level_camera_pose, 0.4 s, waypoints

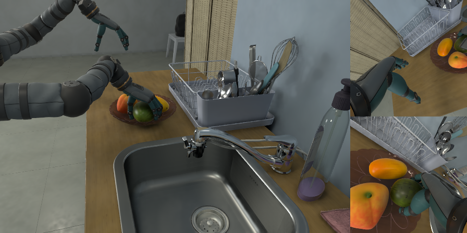R -101 437 815, 3 100 1, 99 -3 14, 73, tips 15 3 124, 22 92 125, 4 89 125, -13 87 122, -27 87 109. L -254 257 1057, 0 100 0, -96 0 -28, 96, tips 15 12 123, 21 -106 124, 4 -106 125, -13 -107 122, -28 -104 102. Camera 615, 1 47 88, 100 -2 0
R475609454503600501599497514073t500500500i500500500m500500500r500500500l500500500 L437564514500600500404500472096t500500500i500500500m500500500r500500500l500500500

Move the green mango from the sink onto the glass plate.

R475609454502600501599497514096t500486499i499515498m500515500r500521499l499519492 L436564514500600500404500472096
